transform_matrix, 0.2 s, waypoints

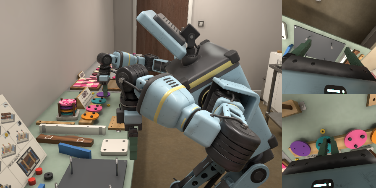R 506 -444 89, -1 0 -100, 14 99 0, 12. L 401 384 202, 0 0 -100, 0 100 0, 110. Base. Camera 448 1102 604, -10 -94 -32, -100 10 2
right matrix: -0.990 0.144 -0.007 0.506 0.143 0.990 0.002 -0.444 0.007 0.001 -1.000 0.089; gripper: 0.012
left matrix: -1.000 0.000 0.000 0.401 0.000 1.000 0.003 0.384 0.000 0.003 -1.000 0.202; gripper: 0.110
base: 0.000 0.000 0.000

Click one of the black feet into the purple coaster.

right matrix: -0.991 0.137 0.001 0.535 0.137 0.991 0.003 -0.543 -0.001 0.003 -1.000 0.087; gripper: 0.000
left matrix: -1.000 0.000 0.001 0.400 0.000 1.000 -0.001 0.383 -0.001 -0.001 -1.000 0.202
base: 0.001 0.001 0.000
